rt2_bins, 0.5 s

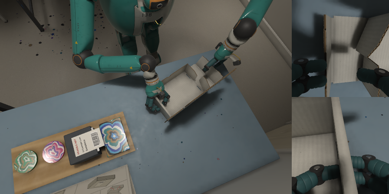R 533 -166 16, 64 1 -76, 5 -100 3, 5, tips 0 -8 128, 12 14 131, -12 15 131. L 477 140 74, 4 -19 -98, 13 -97 19, 39, tips 0 31 129, 12 -26 128, -12 -25 128. Base. Camera 672 -354 742, -28 20 -94, 47 88 4

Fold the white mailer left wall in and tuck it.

0 128 128 128 128 128 128 255 128 128 128 128 128 128 128 128 128 121 179 95 128 129 128 170 128 128 128 128 125 130 128 125 129 128 128 128
